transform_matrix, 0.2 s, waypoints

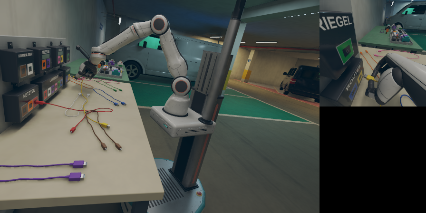R 601 -493 907, 52 -15 -84, -31 -95 -2, 2, tips 28 50 155, 26 81 156, 9 64 88, -14 61 79, -32 60 71. Base. Camera 690 812 1210, -50 -81 -31, -86 47 18
matrix: 0.799 -0.308 0.516 0.601 -0.272 -0.951 -0.148 -0.493 0.536 -0.022 -0.844 0.907; gripper: 0.002; thumb: 0.028 0.050 0.155; index: 0.026 0.081 0.156; middle: 0.009 0.064 0.088; ring: -0.014 0.061 0.079; little: -0.032 0.060 0.071
base: 0.000 0.000 0.000

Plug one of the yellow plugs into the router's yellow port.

matrix: 0.800 -0.307 0.516 0.601 -0.270 -0.951 -0.147 -0.493 0.536 -0.022 -0.844 0.907; gripper: 0.000; thumb: 0.028 0.059 0.151; index: 0.027 0.074 0.153; ring: -0.015 0.061 0.079; little: -0.030 0.059 0.072
